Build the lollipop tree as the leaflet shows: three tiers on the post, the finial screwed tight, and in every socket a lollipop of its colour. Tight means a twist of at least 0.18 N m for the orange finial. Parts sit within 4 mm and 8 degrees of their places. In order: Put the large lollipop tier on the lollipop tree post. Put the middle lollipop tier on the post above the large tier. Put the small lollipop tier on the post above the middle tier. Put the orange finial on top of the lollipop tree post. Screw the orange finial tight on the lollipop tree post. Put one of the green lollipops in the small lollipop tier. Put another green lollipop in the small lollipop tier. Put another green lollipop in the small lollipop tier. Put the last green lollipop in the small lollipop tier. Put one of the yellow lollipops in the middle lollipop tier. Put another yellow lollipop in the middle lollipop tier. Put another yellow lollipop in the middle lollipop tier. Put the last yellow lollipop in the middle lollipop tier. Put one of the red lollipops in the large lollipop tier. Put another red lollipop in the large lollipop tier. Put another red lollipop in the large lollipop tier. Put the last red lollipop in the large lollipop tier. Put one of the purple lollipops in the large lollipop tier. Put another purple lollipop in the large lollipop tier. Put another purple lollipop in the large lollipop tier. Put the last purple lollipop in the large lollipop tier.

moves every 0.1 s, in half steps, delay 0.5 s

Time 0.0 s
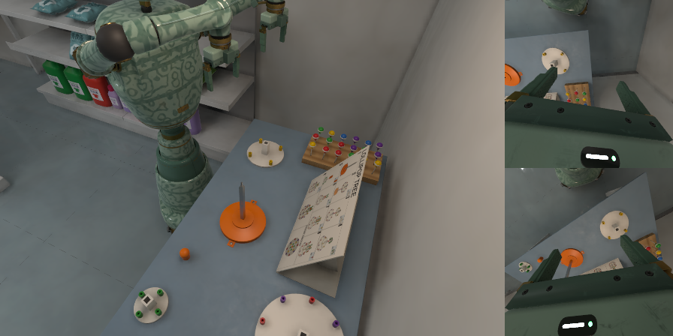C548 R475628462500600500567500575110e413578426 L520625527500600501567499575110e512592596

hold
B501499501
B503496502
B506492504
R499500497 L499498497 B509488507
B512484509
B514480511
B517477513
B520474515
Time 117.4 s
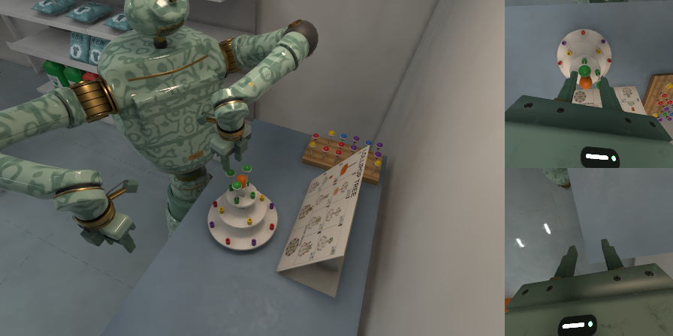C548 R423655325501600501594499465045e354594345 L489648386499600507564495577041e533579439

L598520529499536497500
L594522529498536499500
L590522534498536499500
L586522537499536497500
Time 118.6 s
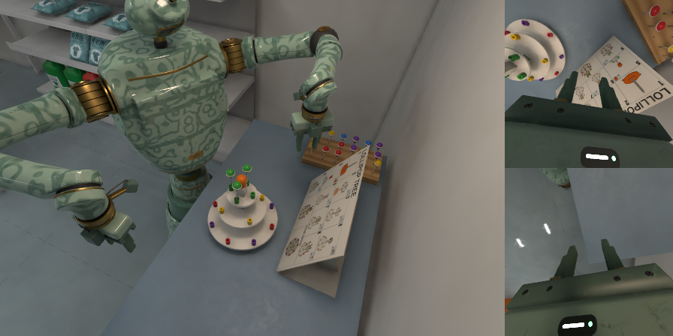C548 R423655325501600501594499465045e354594345 L546652408502600503599497514041e558599478

L571524545498536499500
L569526544500536500500
L567526543500536500500
L567528545498536499500
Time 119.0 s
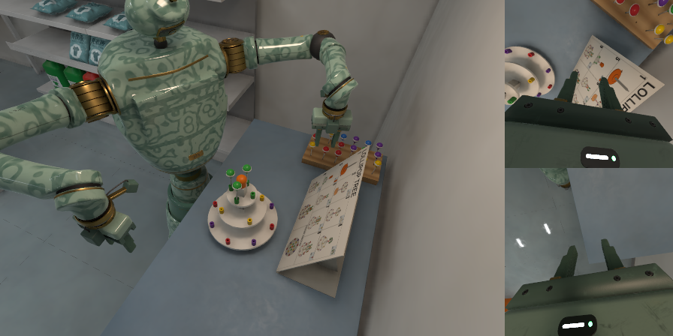C548 R423655325501600501594499465045e354594345 L561657416503600503599498490041e559606489

L566532547499536497500
L562534546499536497500
L560536547498536499500
L560538547500536500500
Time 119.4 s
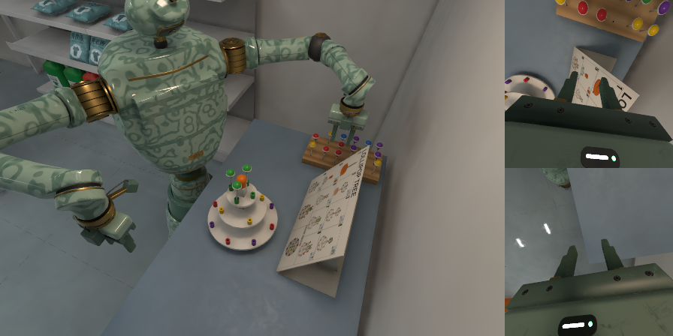C548 R423655325501600501594499465045e354594345 L579663427502600501592499460041e559612497

L560540547500536500500
L560542547498536499500
L558544546499536497500
L554544545501534498500
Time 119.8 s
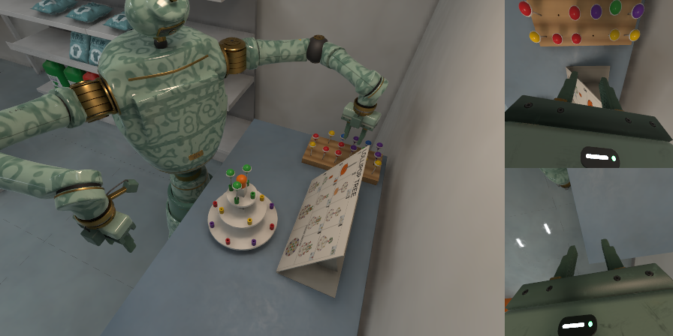C548 R423655325501600501594499465045e354594345 L593670438501600500577499437041e558616502

L548544538500530500500
L535542526498520499500
L516538510499508497500
L502528501
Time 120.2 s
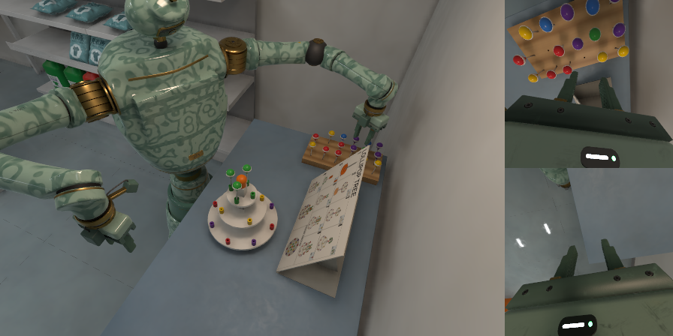C548 R423655325501600501594499465045e354594345 L606679448500600500557500418041e558619503

hold
hold
hold
hold
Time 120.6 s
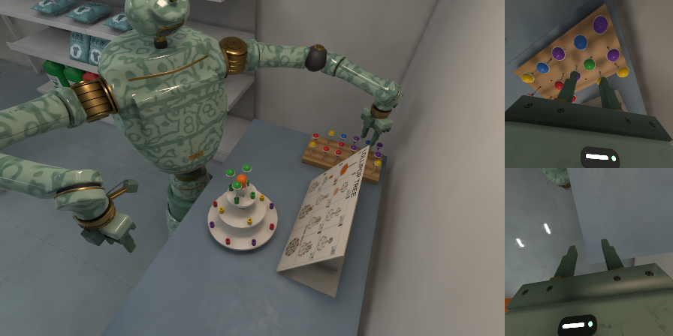C548 R423655325501600501594500465045e354594345 L616689457499600500538500408041e558624500

hold
hold
L501498498
hold
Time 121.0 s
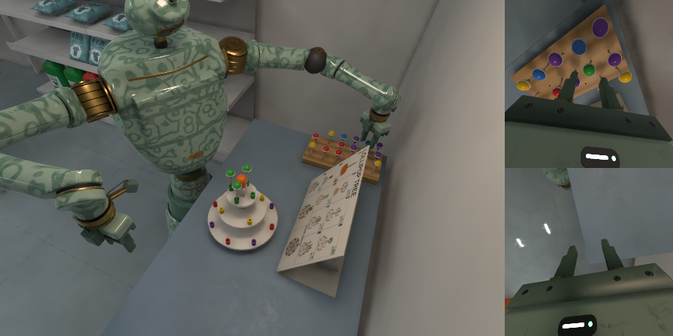C548 R423655325501600501594500465045e354594345 L617693457500600500537500407041e558625499

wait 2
L501510503
L503522503500502500500
L503536503
L502544501
L500538500
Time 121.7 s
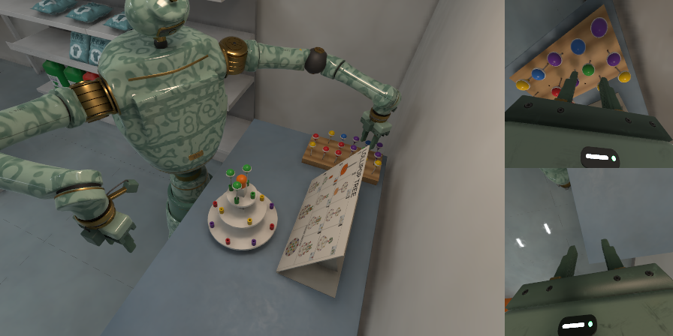C548 R423655325501600501594500465045e354594345 L617692457500600500537500407041e558625499

L499526502
L499512502
hold
hold
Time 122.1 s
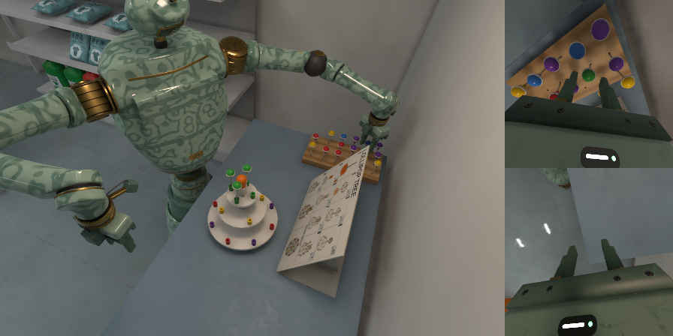C548 R423655325501600501594500465045e354594345 L617697457500600500537500407041e558627497

L500498500500500500482
hold
hold
hold
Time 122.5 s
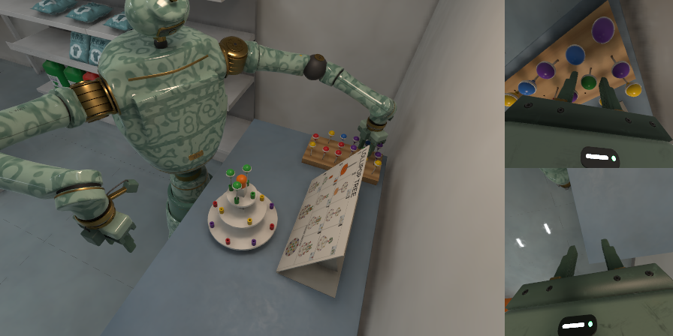C548 R423655325501600501594500465045e354594345 L617703458500600500537500407041e558630495

L497496501
L497484501
L499468502
L496442499
L489422496e503462522
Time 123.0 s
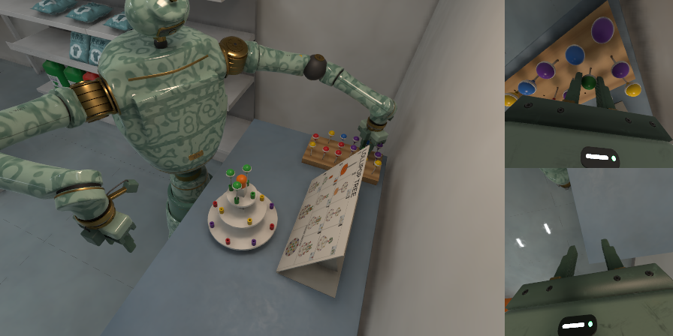C548 R423655325501600501594500465045e354594345 L618703458500600500537500407026e558630495

L471416487502502501500
L449422477502504501500
L429434466502508501500
L419448458501510503500
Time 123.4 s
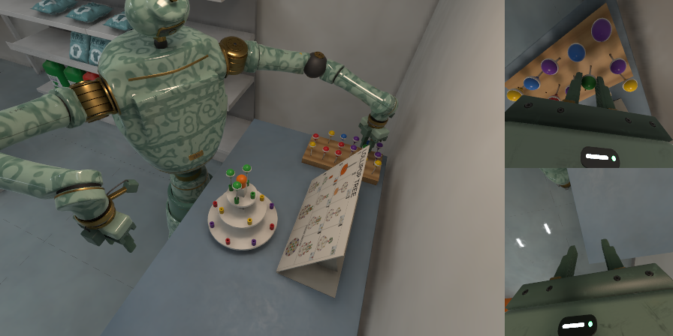C548 R423655325501600501594500465045e354594345 L617698458500600500537500407026e558628497

L413462452501514503500
L408474450501516503500
L406482447501516503500
L407484445501516503500
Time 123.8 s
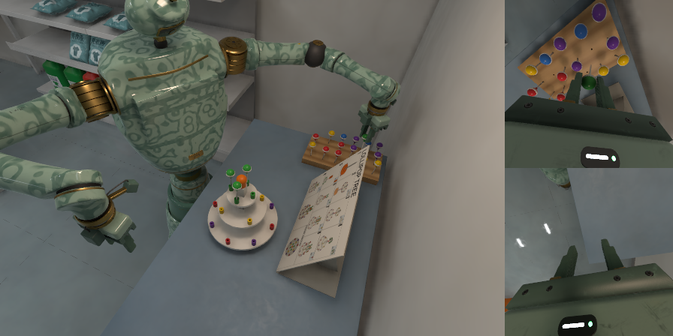C548 R423655325501600501594500465045e354594345 L609681453501600500535500406026e558621504

L408484443503518503500
L411482440503518503500
L412480437501518503500e510488455
L414478437501518503500
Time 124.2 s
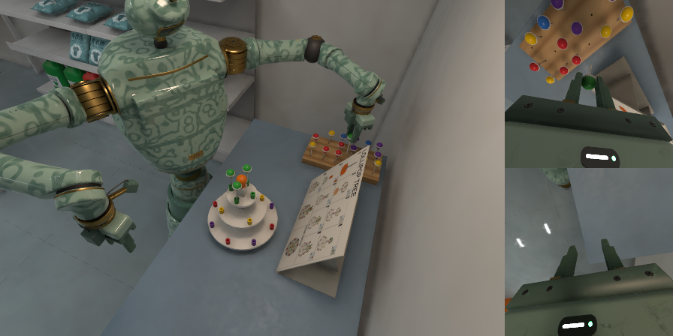C548 R423655325501600501594500465045e354594345 L591674443500600501525501403026e557618507

L417476436501518503500
L417476434501518503500
L419478437501518503500
L419476437502518501500
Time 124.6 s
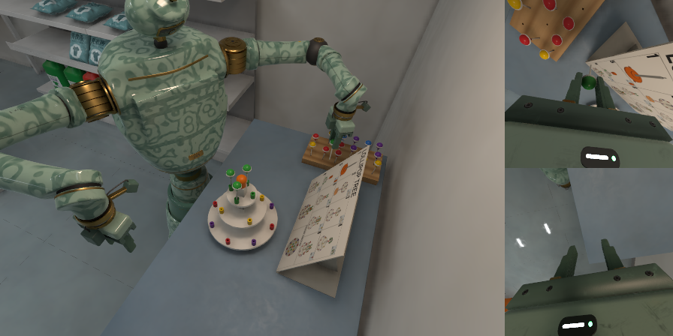C548 R423655325501600501594500465045e354594345 L571670430500600502512503401026e558618502

L419474437502518501500
L419474437501520503500
L419474437501520503500
L419474437502518501500
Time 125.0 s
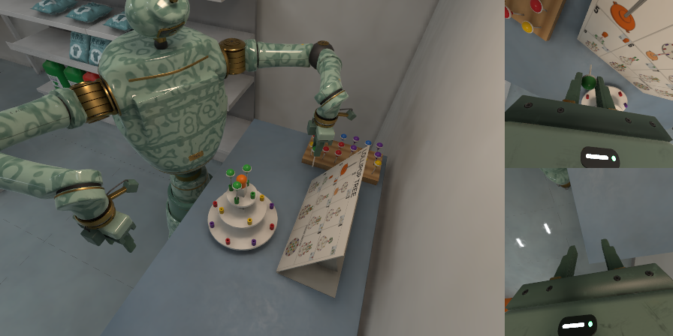C548 R423655325501600501594500465045e354594345 L553665415499600504498504400026e560615488

L419474441500518500500
L417472442499520502500
L417472442501520503500
L418474443502518501500
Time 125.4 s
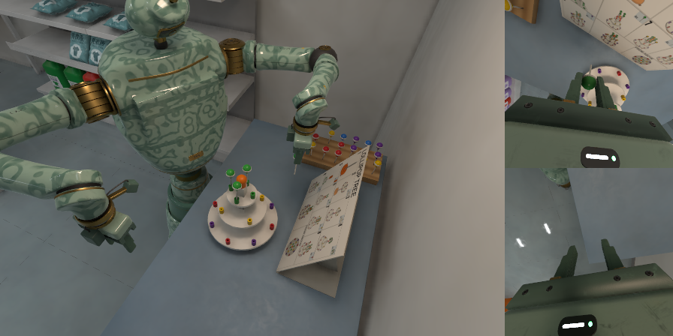C548 R423655325501600501594500465045e354594345 L535659401499600506484505401026e558611470

L431482450500516500500
L446492461500512500500
L471508479
L491520495497502501500
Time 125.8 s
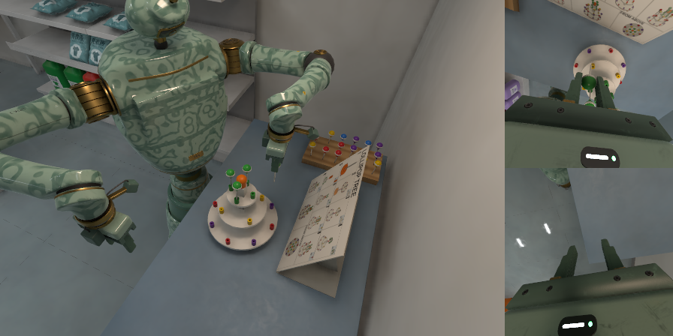C548 R423655325501600501594500465045e354594345 L519654389500600507472506404026e551605451

L499516502
hold
L500500500
hold
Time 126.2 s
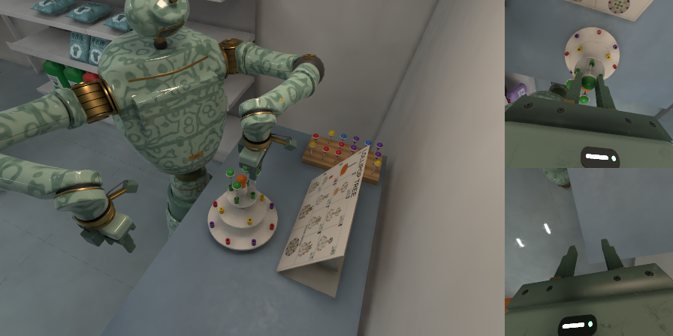C548 R423655325501600501594500465045e354594345 L503651377501600508460508409026e541602436

hold
hold
hold
L499500504
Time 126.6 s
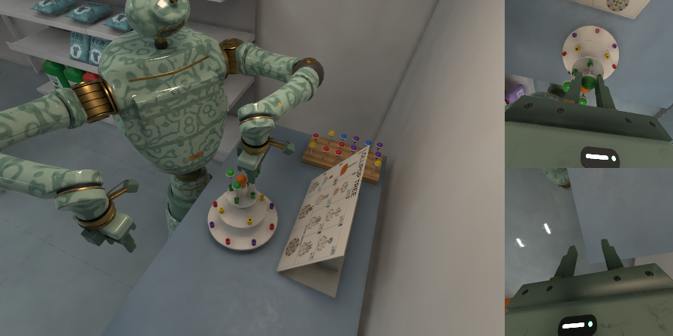C548 R423655325501600501594500465045e354594345 L503653377501600507460507409026e540604435

hold
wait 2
L499504504
L498510506
L500514506
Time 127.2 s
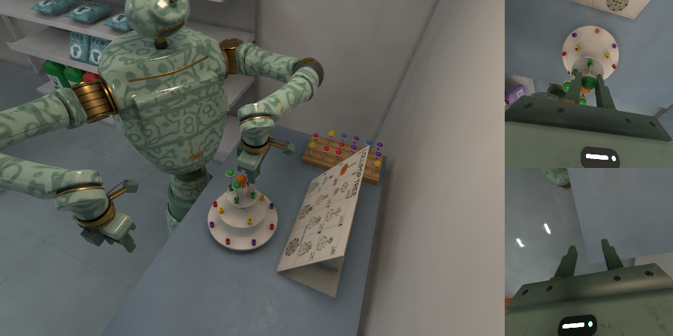C548 R423655325501600501594500465045e354594345 L503654377501600507460507409026e540604435

L499516502
L500518500
L500520500
L499518502
L499512502
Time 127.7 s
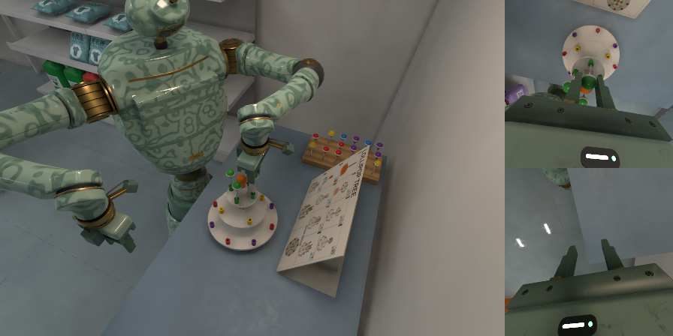C548 R423655325501600501594500465045e354594345 L503655378501600507460507409026e541605436

L499506502
hold
hold
L500500500500500500516
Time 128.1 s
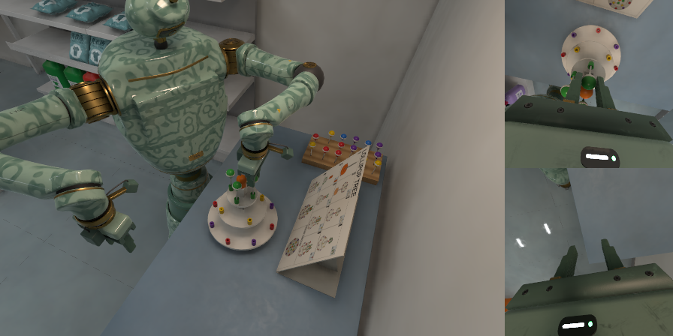C548 R423655325501600501594500465045e354594345 L503659378501600507460507409026e541608436

hold
hold
L499500502
L499490502
L500476500
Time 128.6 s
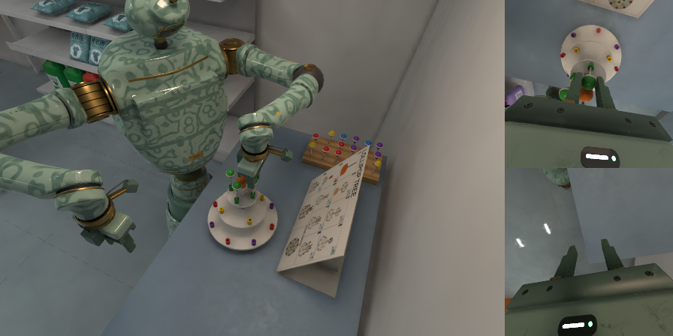C548 R423655325501600501594500465045e354594345 L503661378501600507460507409026e541609436

L500466500
L498462499
L504468508500504500500
L515476523499508502500
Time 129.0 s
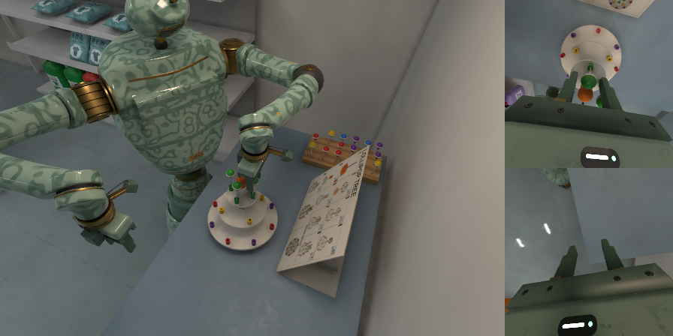C548 R423655325501600501594500465045e354594345 L503661378501600507460507409042e541609436

L533482544499512502500
L550482563501516503500
L560486575501520503500
L565492581501522503500
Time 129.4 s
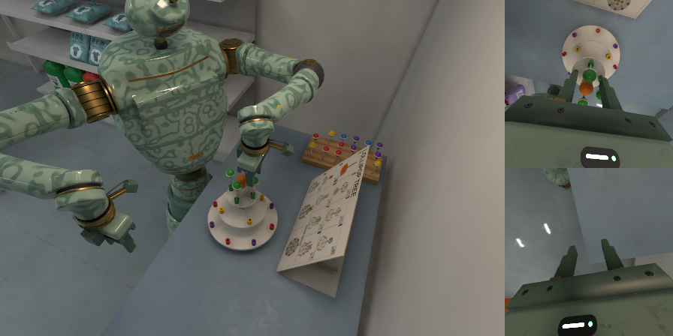C548 R423655325501600501594500465045e354594345 L503655378501600507460507409042e541605436

L565502581501522503500
L565514581501520503500
L563524578501520503500
L561532577501520503500
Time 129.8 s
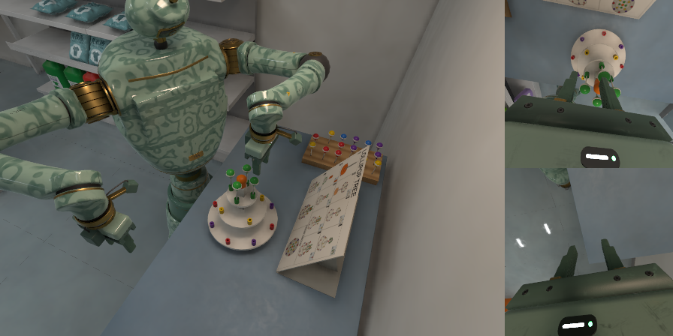C548 R423655325501600501594500465045e354594345 L509650386500600507452506413042e547603445

L560538577503520503500
L560540575503520503500
L560542575502520501500
L558544576502520501500
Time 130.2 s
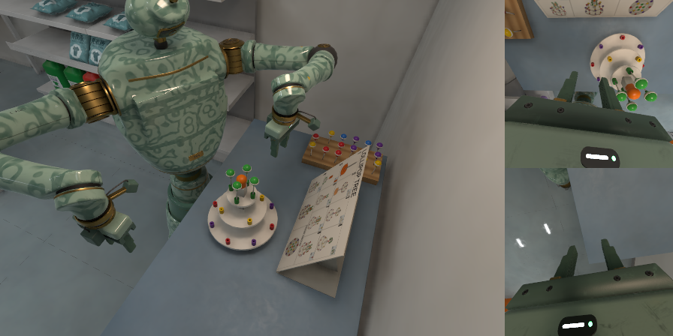C548 R423655325501600501594499465045e354594345 L523651404498600507438504421042e556606465

L554546575501518503500
L552546574501518503500
L550548573504518501500
L548550575504518501500
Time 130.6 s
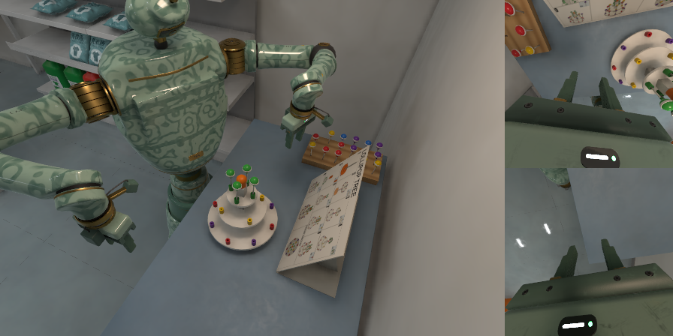C548 R423655325501600501594499465045e354594345 L537658420496600508427503432042e560614485

L546552574502518501500
L543554575501518503500
L540554572501518503500
L536552564502516501500
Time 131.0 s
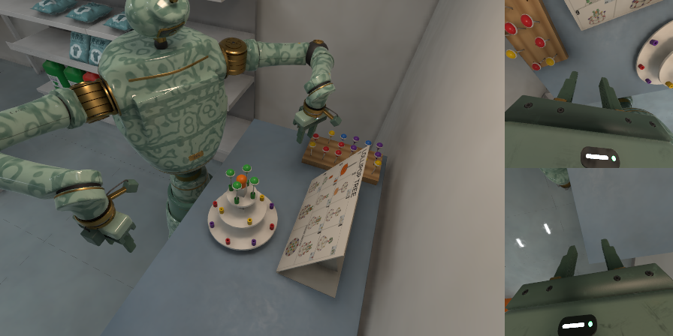C548 R423655325501600501594499465045e354594345 L549669437495599509417502444042e558620504

L525546547500512500500
L510538525
L503524510
L499510502
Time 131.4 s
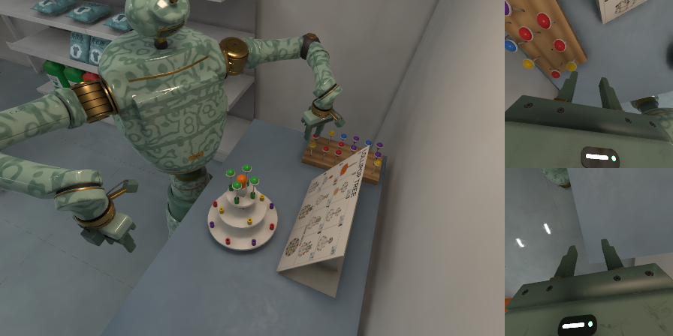C548 R423655325501600501594499465045e354594345 L559681454495599512410501456042e553620519

hold
hold
hold
hold
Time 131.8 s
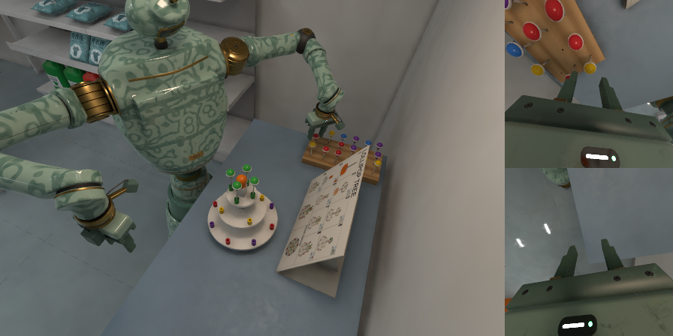C548 R423655325501600501594499465045e354594345 L565691464495599513407500464042e549618525

hold
hold
L499498497
hold
L500500500
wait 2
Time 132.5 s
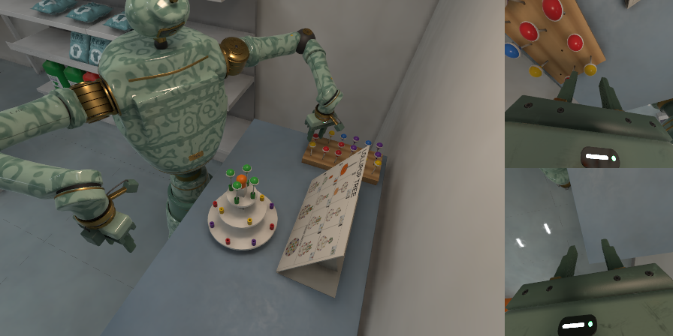C548 R423655325501600501594500465045e354594345 L565693464495599513407500463042e549619525

L498508499
L499520497
L498536499
L497546503
L498538506
L499526504
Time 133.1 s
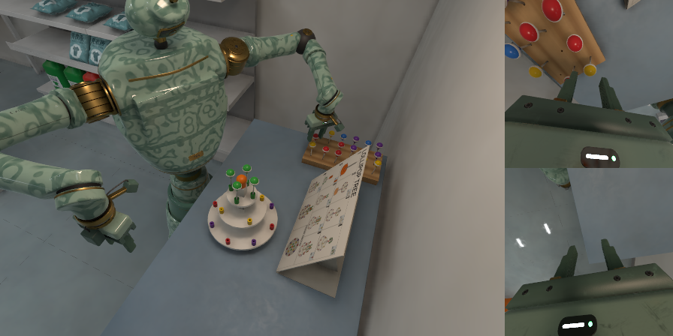C548 R423655325501600501594500465045e354594345 L565693464495599513407500463042e550619525

L499512502500500500500
hold
hold
L500498500500500500482
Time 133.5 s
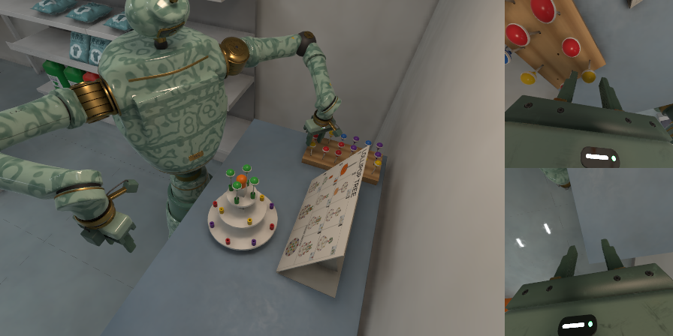C548 R423655325501600501594500465045e354594345 L565699464495599513407500464042e550621523

hold
hold
hold
L499498502500500500497
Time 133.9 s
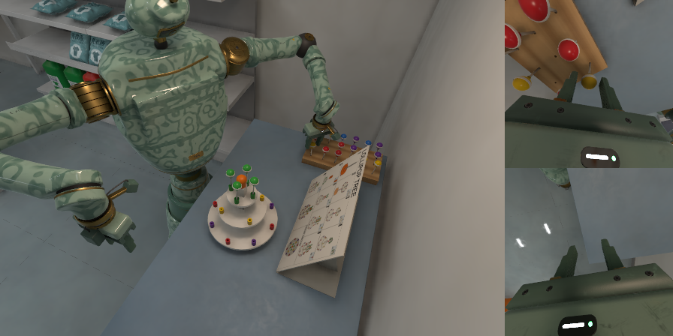C548 R423655325501600501594500465045e354594345 L564704465495599513407500464042e551622523

L499486502
L498470499
L496446499
L493426495
L483422483
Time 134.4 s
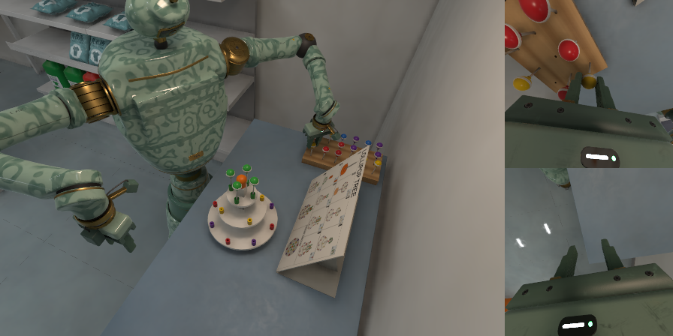C548 R423655325501600501594500465045e354594345 L564703465495599513407500464026e551622523

L474428465
L470442440
L472454420
L474468408
